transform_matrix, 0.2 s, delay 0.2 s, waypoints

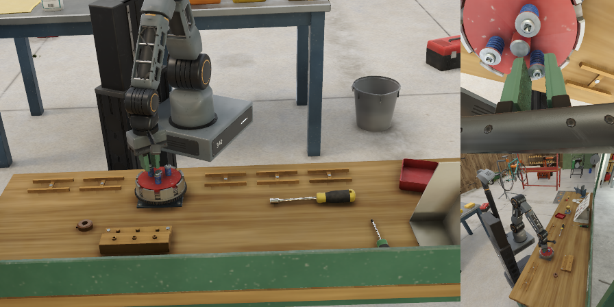R 119 -328 897, 0 -1 -100, -51 -86 0, 19. Base. Camera 1025 -1490 1740, -43 76 -49, 88 47 -4
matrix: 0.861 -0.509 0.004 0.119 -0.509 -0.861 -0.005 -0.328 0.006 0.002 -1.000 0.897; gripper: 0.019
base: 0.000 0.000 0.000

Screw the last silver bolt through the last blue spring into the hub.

matrix: 0.423 -0.906 0.001 0.118 -0.906 -0.423 -0.007 -0.328 0.006 0.002 -1.000 0.897; gripper: 0.026
base: 0.000 0.000 -0.001
